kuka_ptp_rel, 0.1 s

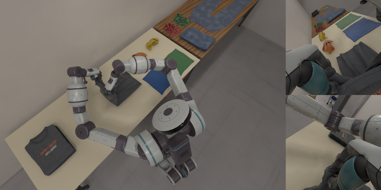R joints 131 17 -74 92 114 -72 -28, 636 201 1061, -2 4 -100, -26 96 4, 1, tips 22 49 151, 30 71 154, 6 70 153. L joints 114 44 -46 79 101 -93 -39, 822 255 1057, 1 -4 -100, -26 96 -4, 0, tips 22 -50 151, 29 -69 154, 6 -69 153. Torso joints 289. Base. Camera 43 294 2178, 35 -24 -90, -53 -85 2

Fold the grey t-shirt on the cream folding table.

R: GRIP(0.5)
